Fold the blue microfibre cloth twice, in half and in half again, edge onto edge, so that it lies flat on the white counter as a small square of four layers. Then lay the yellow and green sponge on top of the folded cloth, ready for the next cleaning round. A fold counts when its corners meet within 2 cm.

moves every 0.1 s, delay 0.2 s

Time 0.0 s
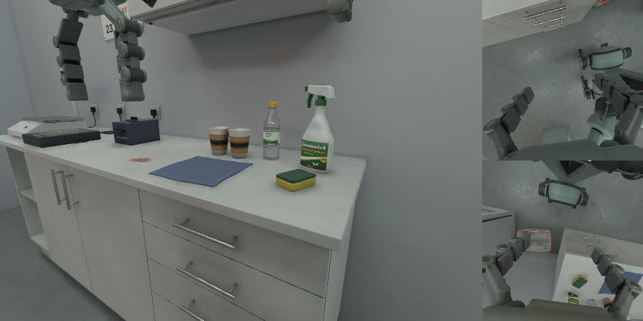C515 R528485285500600500416500554116e569454217 L454499328500600500584500446116e397470273

hold
L502503505500503500500e499503509
L505508514500508501500e499507523
L509514526499514502500e503508533
L512519536499520502500e510505536
L515522542500523502500
L516523544500524502500
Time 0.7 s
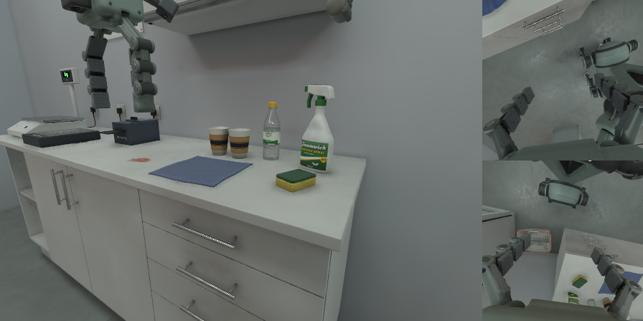C515 R528485285500600501416500554116e569453217 L457503336498600499574501433116e397472282

L516523545500525502500
L515523545500526502500
L515523545500525502500
L516524545500525502500
L517524545500525502500
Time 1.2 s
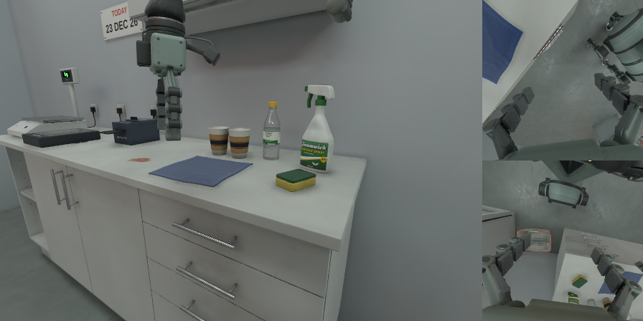C515 R528485285500600501416500554116e569453217 L465514358494600499540502408116e408474302

L516523545501525502500
L516523545501526502500
L516523545501526502500
L516523545501525502500
L516523544501525502500
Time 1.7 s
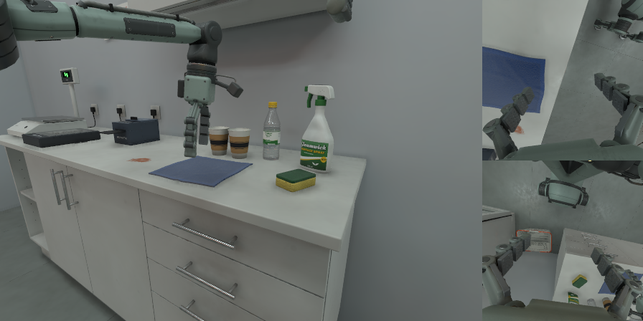C515 R528485285500600501416500554116e569453217 L475529385489599502488501401116e425479318

L514522538501521501500e526521523
L511519530501513501500e520519518
L508519523501506500500e517514513
L508519519
L506519517
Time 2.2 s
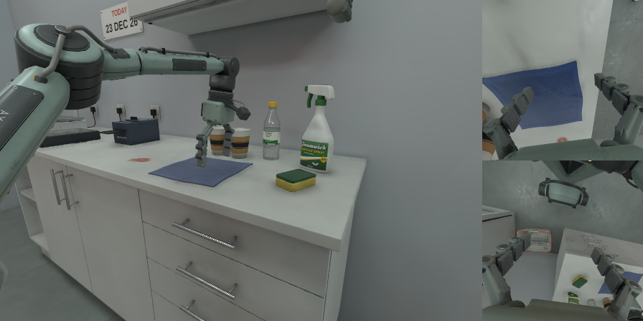C515 R528485285500600501416500554116e569454217 L482541405488599505454499411116e441489331

L505516514
L504511509
hold
hold
hold
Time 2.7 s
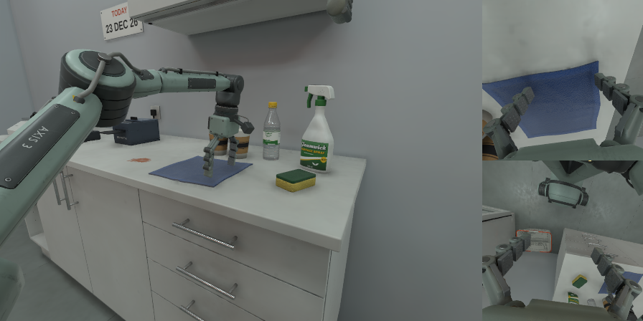C515 R528485285500600501416500554116e569453217 L485550412488599506453500412116e448495335

hold
L500501501
L500502503
L500503504
L501504504e502508504
L501504504e502509504
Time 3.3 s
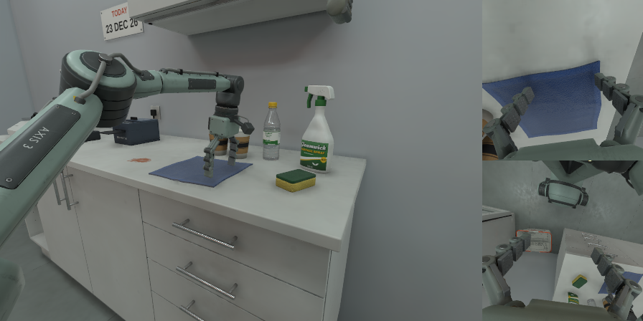C515 R528485285500600500416500554116e570454217 L485550412488599506453500412116e449496336

L500504505e502508504
L501503505e503507504
L500503505e503507503
L500504504e502508503
L500504503e501506502
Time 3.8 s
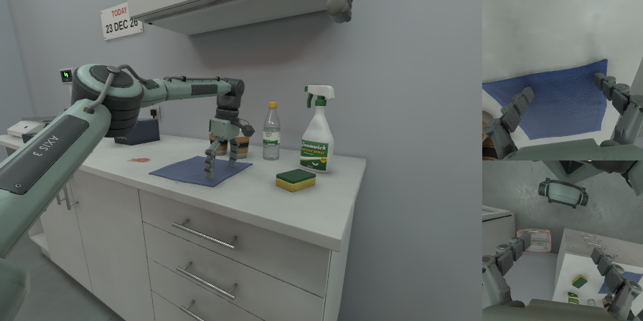C515 R528485285500600500416500554116e569454217 L485552415488599506453500412116e450500338

L500504501e499503501
L500505500
L500506500
L500505500
L500505500
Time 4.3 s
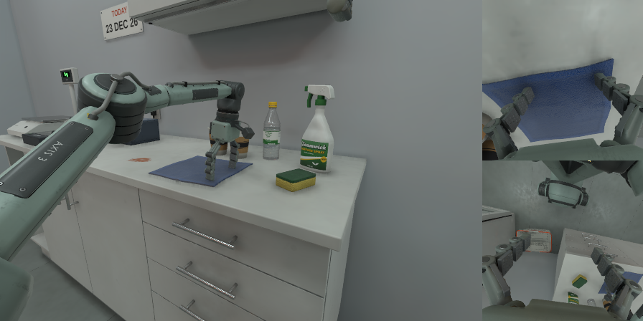C515 R528485285500600500416500554116e569453217 L486554416488599506453500412116e451502339

L500506500
L500501501
hold
hold
hold
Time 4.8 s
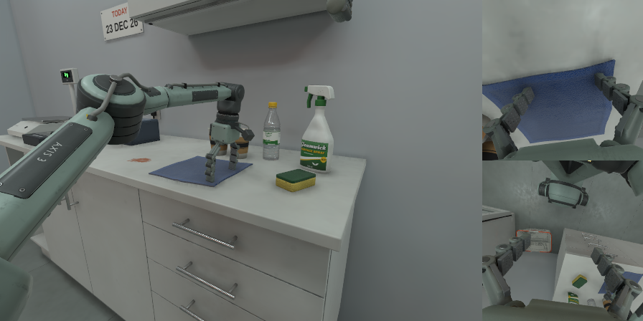C515 R528485285500600501416500554116e569454217 L486554416488599506453500412116e451502339

hold
hold
L504502494500501501500
L508503489
L511503485500501501500
L513503483
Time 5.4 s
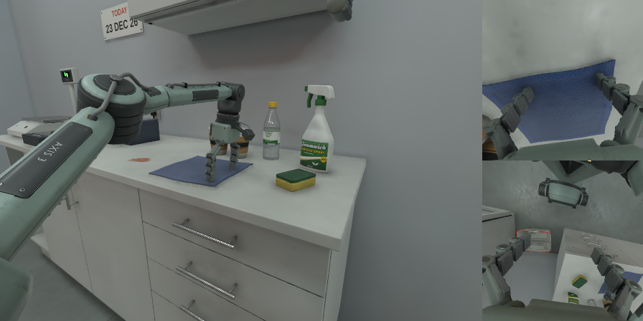C515 R528485285500600500416500554116e569454217 L486554415488599507453500412116e450502339

L514503483499502500500
L514503482
L514503482499502500500
L514503482
L514503482499501500500
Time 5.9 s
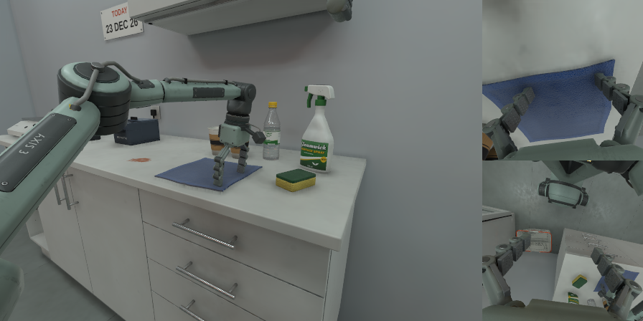C515 R528485285500600500416500554116e569454217 L493555407487599508451500413116e446498337

L514503483499502500500
L512503484
L510503487499501500500
L506503492
hold
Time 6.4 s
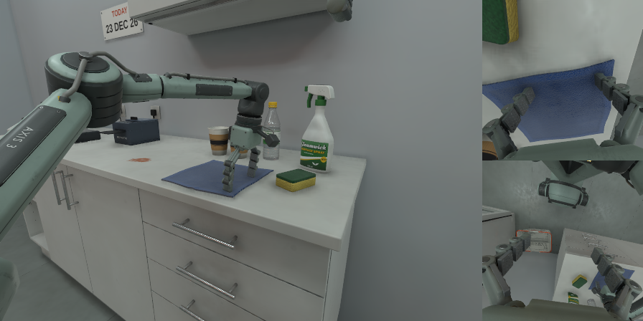C515 R528485285500600500416500554116e569454217 L500555397487599508448500414116e445495335

hold
hold
R497505508500504502495 L499492500
R493511518499509504486 L496482500499500500490
R489518529498515506500 L489475502
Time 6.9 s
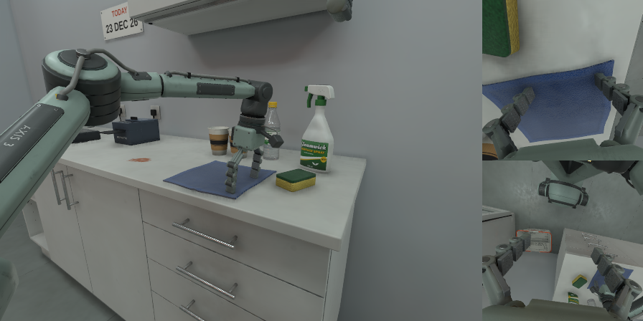C515 R528485286500600501416499554116e569454217 L501554395488599508448500415116e444495335

R486522536498520508476e492504524 L481475503499501499474
R484525540498522510500e491505525 L471481504499501498500
R483526542498522510485e492508527 L464488505498500497460
R483526543498522510500e493509528 L461491506498500497463
R483526543498523510485 L461491506498500497460
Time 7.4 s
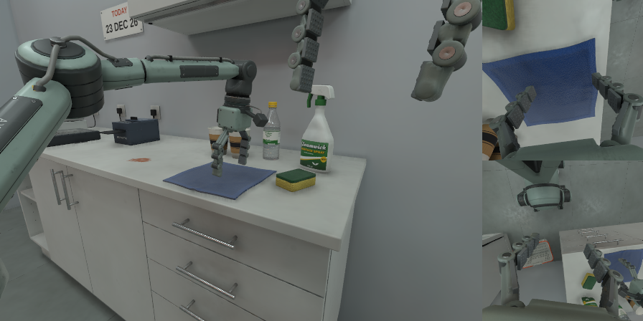C515 R521496304485599499439492579090e566456228 L491543397490599506447500415104e439492333

R483526543499523510500 L461491505498501497471
R483526543499523510484 L461492506498501497466
R484526544498523510500e492513524 L461493506498500497500
R484526544498523510485e491514523 L462495505498500498481
R483526544499524510500e492515523 L467500505498500498500
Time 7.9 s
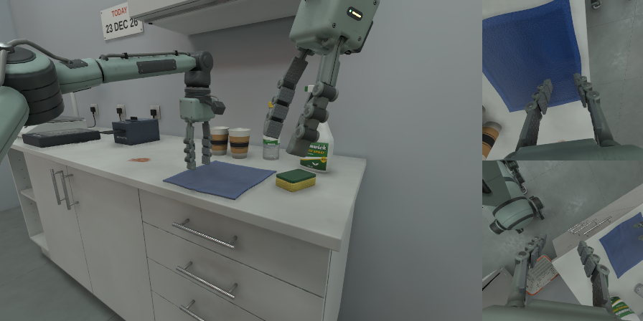C515 R512510327468594505480488597061e563462244 L469538401497600502446500416041e426494330

R484525543499524510485 L473507504
R484525543499523510500e497520524 L478514503
R484526544499523510485e499524526 L482518503
R484526543498523510500e500526525 L487518502
R485525541498522510492e498525523 L490515501
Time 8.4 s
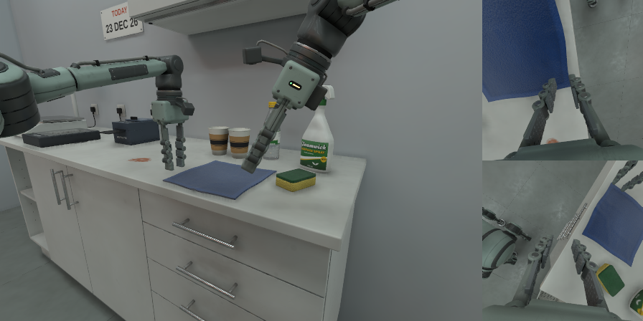C515 R504524351456588519525492596039e559472258 L453541403500600500446500416028e417498329

R488523533499517508500e499523519 L495508501
R491521525500511504500e498521516
R493521520501505502500e496520515
R493521517e497522515
R495519514e497520512
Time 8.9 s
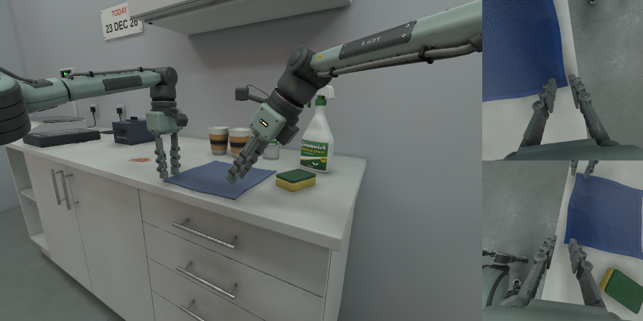C515 R497538370452582530554501584027e557486271 L450546404499600500446500416028e414501328

R497516510 L500500500
R498509506
hold
hold
hold
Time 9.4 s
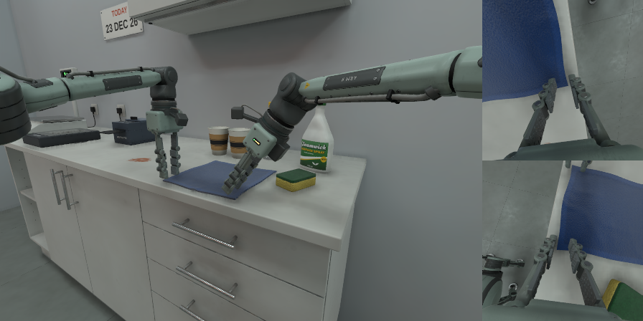C515 R495546375451582531554500584027e555495277 L450546404499600500446500416028e414501328

R500501500 L500501500
R499503501 L499503501
R498504503 L499504501
R497504503 L499505501
R498505502 L499505501
R499505501 L499504501
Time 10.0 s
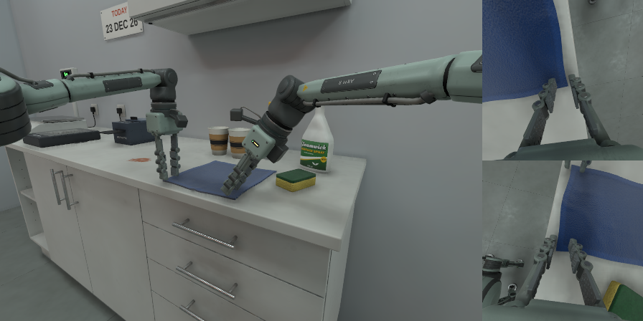C515 R495547376452582531554500584027e554496277 L450547404499600500446500416028e414502329

R500505500 L500504500
R500505500 L500505500
R500504500 L500505500
R500505500 L500505500
R500500500 L500501500
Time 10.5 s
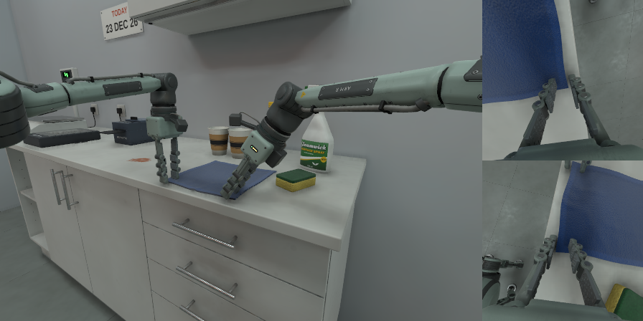C515 R494549377451582531554500584027e554497278 L449550404499600500446500416028e413503329

hold
R500501501
hold
hold
hold
R500501500500500500473 L500501500500501500473
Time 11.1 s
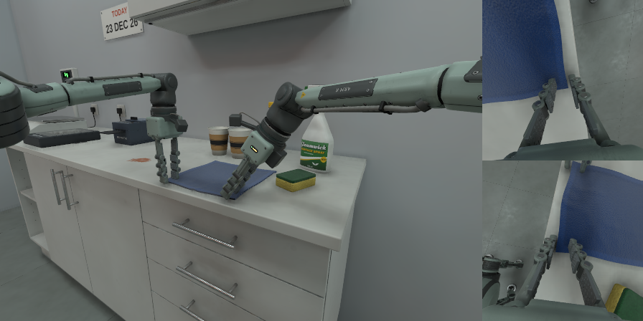C515 R494549377452582531554500584027e554497278 L449550404499600501446500416028e413503329

R500502501 L500502501499501500500
R501503502 L501503503499500499500
R501503503 L502503503
R501503503 L502503503
R501503502 L501503503
R501502503 L501502503
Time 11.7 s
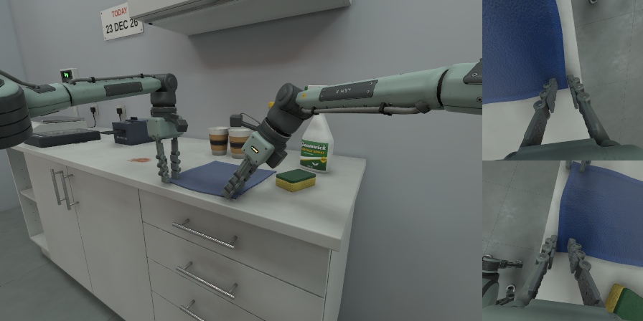C515 R495549377451582532554500584018e554498278 L450550405500600500446500416020e414503329

R502501503 L501501503
R502501503 L502501503
R502500503e500506503 L502500503
R501499503500500499500e500506503 L501499503
R500491502500501499500 L501491501
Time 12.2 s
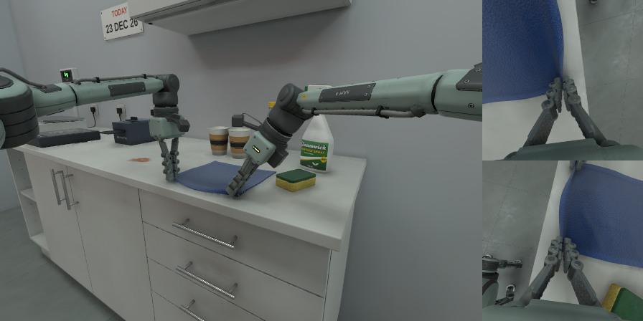C515 R496550379451582531554500584003e553499279 L451550406500600500446500416004e416502330

R499482500501501499500 L501482499501500500500
R499474499502501498500 L500473498502500500500
R498470499503501497500 L500469499503500500500
R497468498505502495500 L499468498504500500500
R497467497507503494500 L499467497506500500500
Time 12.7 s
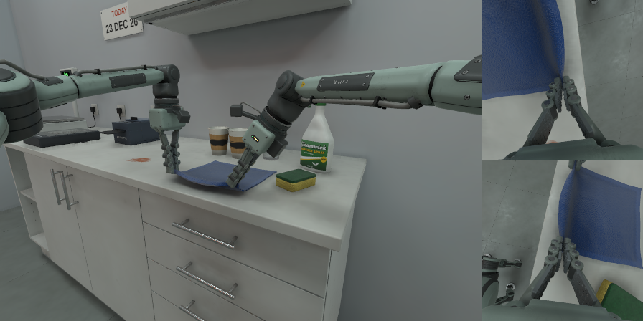C515 R496543379454582533555498584003e552498279 L451543407500600501446501416004e417500330

R496467495508503493500 L498466495508500500500
R496468495509503492500 L498468495508500500500
R497475496507503493500 L498475496506500499500
R499483498505502496500 L499484498504500499500
R499493500 L500493500
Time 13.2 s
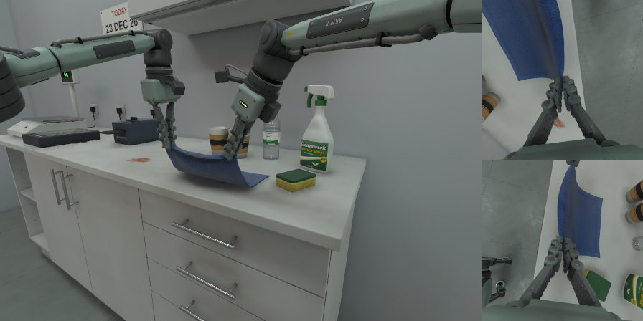C515 R494525377466582546558480579003e547485272 L450525405501599513446512417004e415493325

R500498500 L500498500
hold
hold
hold
hold
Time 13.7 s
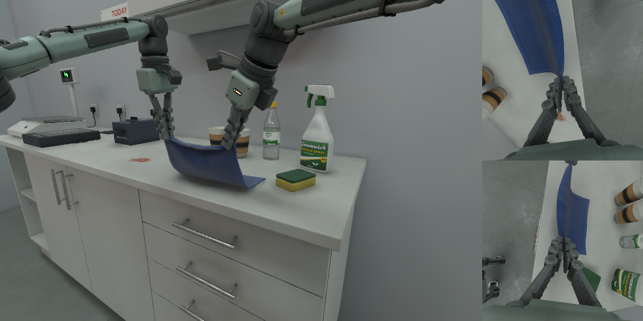C515 R493520376470581550558475577003e546482269 L450520404502599516446515417004e414492323

R505505507502501498500 L505505507502500500500
R510510515504502496500 L510510515504500500500
R514516522505503494500e499513509 L515516522505500500500
R517518527507503493500e501519513 L518519527506500499500
R517521528508503493500e503520513 L519521528507500499500
R517522526508503494500e504518512 L518521526508500499500
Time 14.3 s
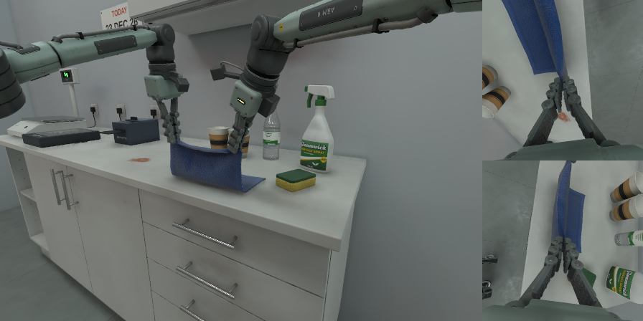C515 R497524382476581554559468574002e546485272 L454525410502598521446518418004e417493326

R514522522506502495500e503518511 L515521522506500500500
R511521518504502496500e501518510 L512521518504500500500
R509522515503502497500e502517509 L510522515503500499500
R508523513503501498500e504517508 L509522513503500499500
R507520510502501498500e504516507 L507519510
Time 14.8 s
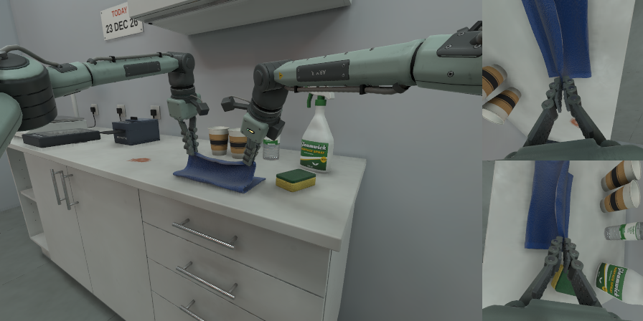C515 R506536395486576563557454568002e547496278 L463536423502595530446527420004e423497331

R506514507502501499500e504512505 L505514507502500500500
R503507504e502506503 L503507504
Re501502501
hold
hold
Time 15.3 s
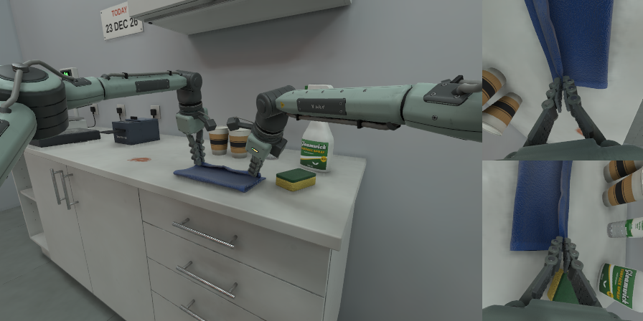C515 R509545400489574566557450565002e549503281 L467545427503594534446530421004e425500333

hold
R501499502500500499500e500508504 L499500499
R503499504500500499525e502516506 L499500499500500500524
R503501504500500500500
hold
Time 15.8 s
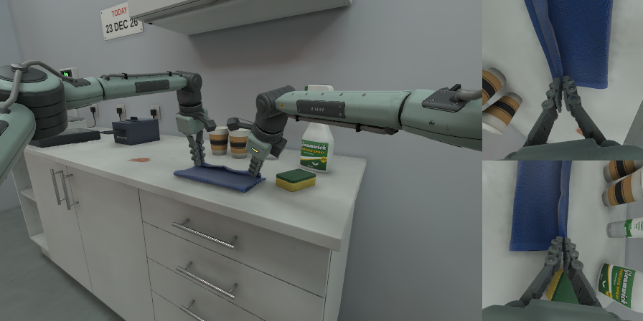C515 R509545401490574566557450565002e549505282 L467545427503594534446530421004e425500333

hold
hold
hold
hold
hold
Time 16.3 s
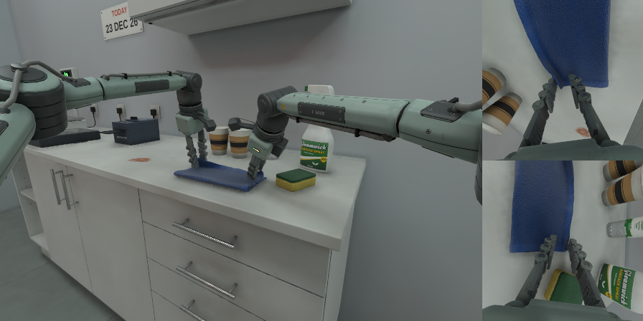C515 R510545401490574566557450565028e549508283 L467545427503594534446530421028e425500333

R500498500500500500490 L500498499500500500487
R500488500503500501500 L500490499
R500478497505500501500 L499481500500499499500
R507473489504501501510 L498478499499495497510
R513475479501501500514 L496481499497488495500
R521481468496501499500 L496489499494477491506
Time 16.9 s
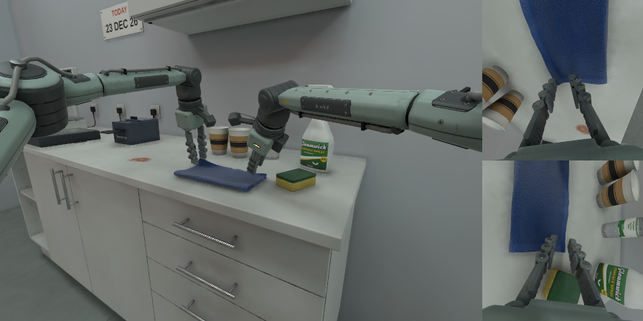C515 R510540401489572569557448563019e552504281 L467541427503594534447530421028e426498332

R526486460492502499520 L497495499492469488516
R528488457491503499500 L496499500492466486500
R528488456491502499508 L497500499492465486500
R528488455490502499500 L496501499492464486500
R528489455490502498510 L496501499492465486500
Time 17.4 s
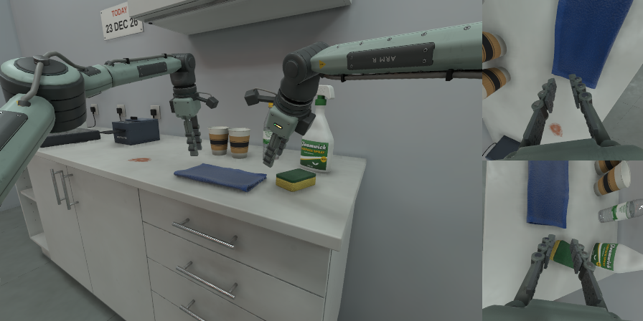C515 R521530383493576564559451564033e569490270 L464535427508597525493525404029e432497334

R528489455490503498500 L495501499492465485500
R527488456490503499504 L496502499492465485503
R528488456490502499500 L497502499492466486500
R528489455490502498504e519488473 L497504500492468487500
R528488455490503498500e517488472 L497509499495478491500
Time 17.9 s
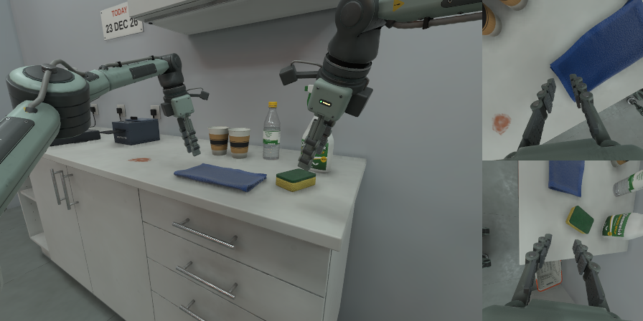C515 R536523358497586552561461569048e584481256 L462536426521596518560502420034e432500335

R528488455490503498504e517491473 L496515499497488495500
R528489456490502498500e516494474 L498518500499495498500
R527489457490502499503e515495474 L500517500
R525489459491502499500 L500510500
R522490465492502498500 L499503500
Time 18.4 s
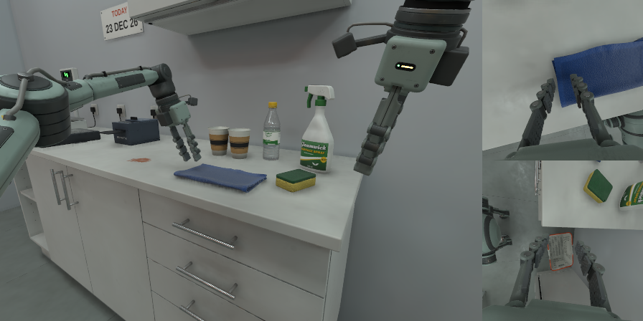C515 R551517333502593537564470571056e594476240 L461542426528594518583486446034e424503334

R516494476494501499500
R509497486496501500500
R504499494
hold
hold
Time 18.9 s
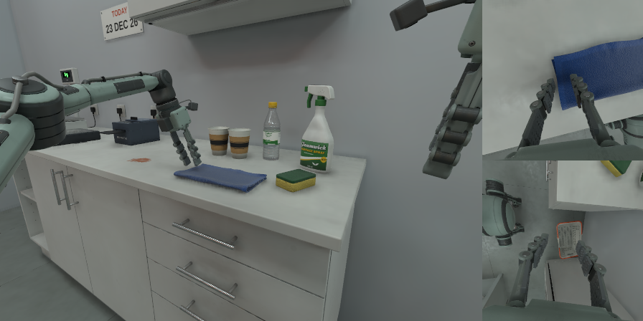C515 R560513317503596527565478572059e600476230 L461545426528594518583486446034e423504334

hold
L501504499500499500500
L501508499
R500500500 L500510499
L500510499
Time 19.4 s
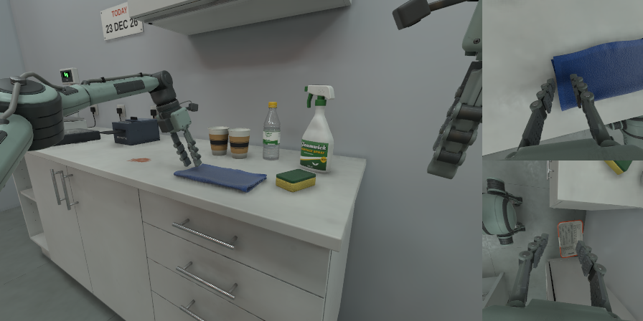C515 R561513317504597526565478572059e600475230 L461546426528594519584486447034e422504334

L500508500
L500505500500500500490
L501503499500500500490
L502502499499500500490
L503502498
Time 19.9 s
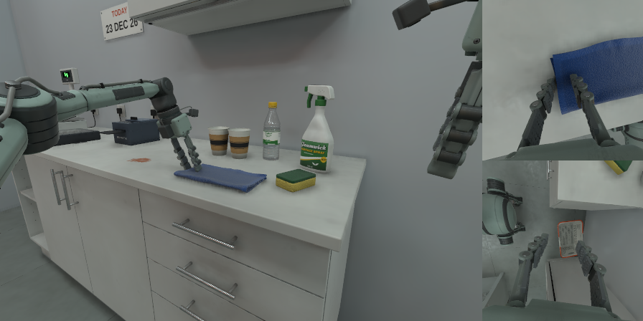C515 R560513317504597526565478572059e600476230 L461549426528594519584486447034e420505333

L503502498
L503502499500500500490
L502501499500500500490
L503501498500500500490
L503501498500500500490
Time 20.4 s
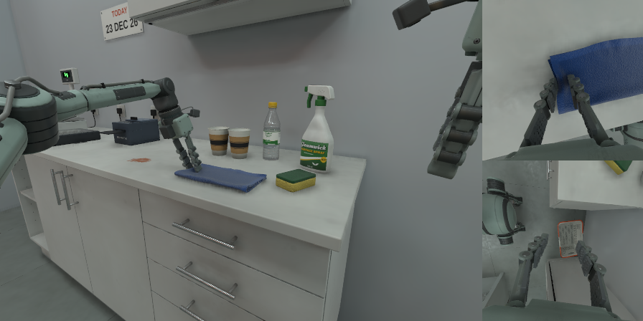C515 R561513317504597526565478572059e600476230 L462550425528594519584486447024e420505333

L502500499500500500493
L502498499500500500494
L505490497501500501500
L508481496502500503500
L511472494503500505500
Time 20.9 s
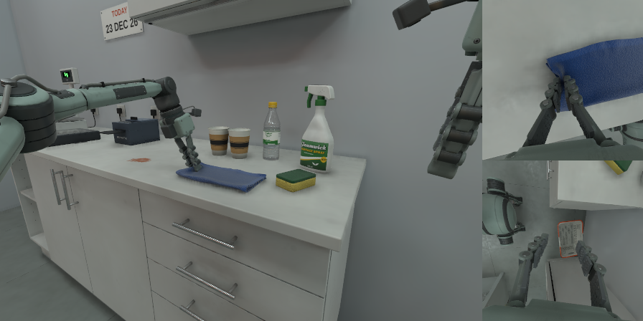C515 R561513317504597526565478572059e600475230 L464549424527594519584486447008e420505333

L515468491504500506500
L521468488505500509500
L526470485507500512500
L530475482507500513500
L531482481507500512500
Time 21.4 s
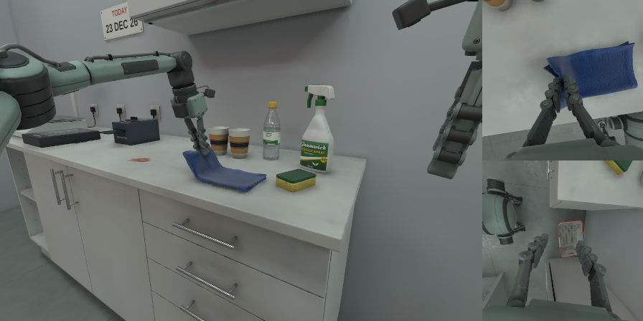C515 R560513317504597526565478572059e600475230 L472533419515595526585501447007e423496330

L526489484505500509500
L518495489503500506500
L508498495
hold
L500500500
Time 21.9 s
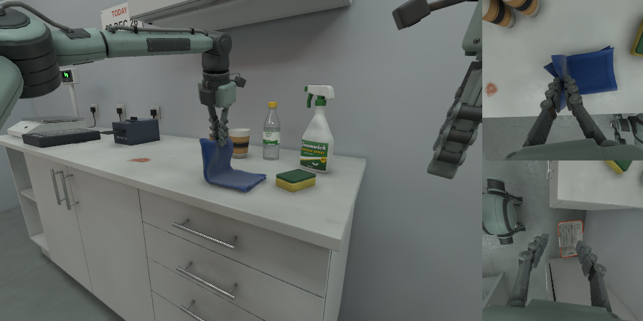C515 R561513317504597526565478572059e600475230 L485526410499593536583521448007e430485326

hold
hold
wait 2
L508503495502500503500
L517507489504500506500
L525511484505501508500e509499502
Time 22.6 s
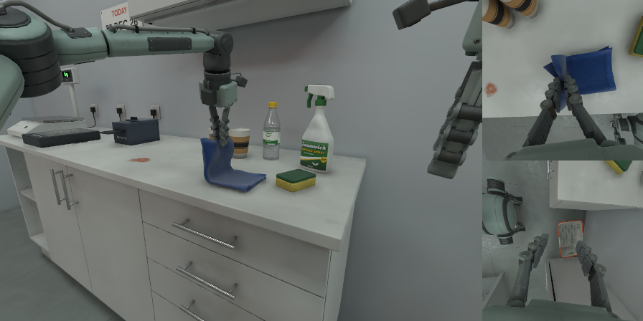C515 R561513317504597526565478572059e600476230 L486526410499593536583521448007e430485326

L529514482506500509500e512506508
L527518484505500508500e513507509
L523519486503500506500e513504506
L518521488502500503500
L516522490501500502500
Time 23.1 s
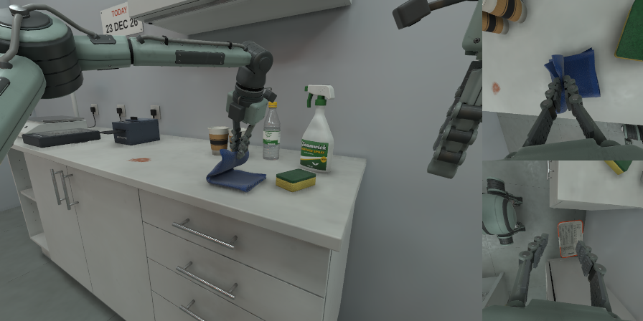C515 R560513317504597526565478572059e600475230 L499534401486588545578538451007e436485328

L512519493
L509515495500500501500
L505508497
hold
hold
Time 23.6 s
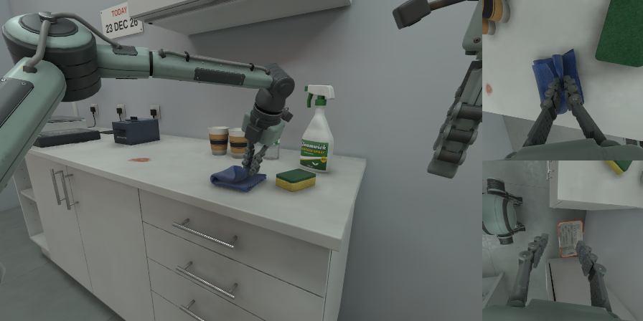C515 R561513317504597526565478572059e600475230 L506543397482587547577542452007e441486329

L500500500
L500500500500500500523
hold
hold
hold
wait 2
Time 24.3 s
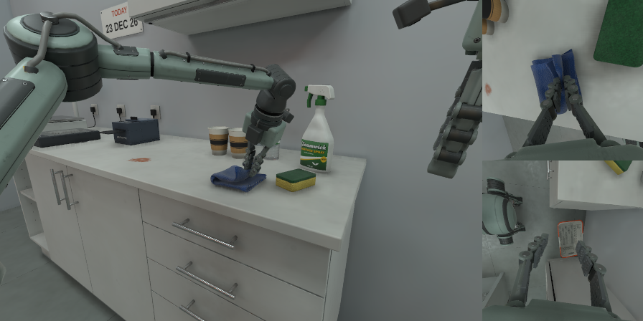C515 R561513317504597526565478572059e600475230 L506543397482587547577542452007e441486329

hold
hold
L500499500500500500490
L503490498498500497490
L507481496496501494510
L511476497495503491500
